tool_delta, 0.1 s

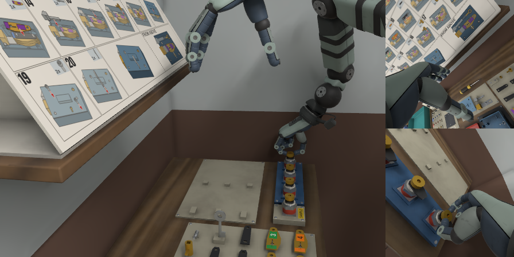R 257 468 1000, 0 100 -1, -98 0 18, 9, tips 15 24 90, 15 53 92, 5 37 54, -9 35 48. L 48 87 479, 0 100 0, 100 0 -9, 81, tips 13 10 103, 18 -89 104, 3 -89 105, -11 -90 102. Base. Camera 1320, -2 34 94, 100 6 0

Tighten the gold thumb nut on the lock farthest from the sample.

R501498501500499545497t500501499i500497499m500499502r500500503 L500500500500500500500 B500500500
